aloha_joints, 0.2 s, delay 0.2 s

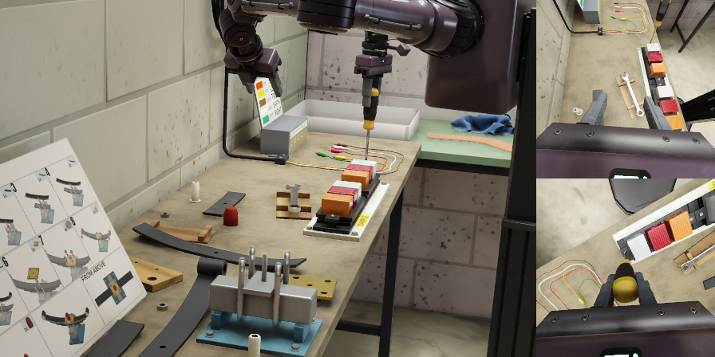R joints 128 64 -123 132 -80 12 168, 360 -250 230, 1 0 -100, 21 98 0, 31. L joints 109 65 -108 107 -51 38 -124, 480 147 298, 0 -71 -71, -100 0 -1, 58. Torso joints 823. Base. Camera -347 1937 609, 40 -88 -25, -91 -42 5
[1.909, 1.135, -1.878, 1.875, -0.889, 0.665, -2.160, 0.53, 2.226, 1.110, -2.148, 2.312, -1.398, 0.206, 2.925, 0.28, 0.823, 0.000, 0.000, 0.000]

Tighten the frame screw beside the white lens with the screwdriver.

[1.910, 1.137, -1.877, 1.876, -0.889, 0.664, -2.160, 0.53, 2.231, 1.108, -2.142, 2.313, -1.409, 0.222, 2.902, 0.22, 0.823, 0.000, 0.000, 0.000]
